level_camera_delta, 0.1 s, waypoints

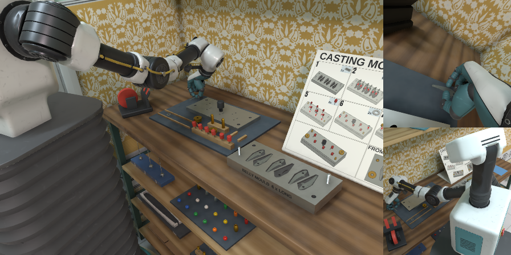R -36 517 1192, -7 100 -3, -54 -2 84, 2, tips 18 34 106, 18 58 108, 7 44 67, -10 41 60, -22 40 54. Base. Camera 522, -5 48 87, 99 10 0

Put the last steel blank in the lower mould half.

R500475499500501500498t500503499i500496498m500501499r500501499l501500500 B500500500
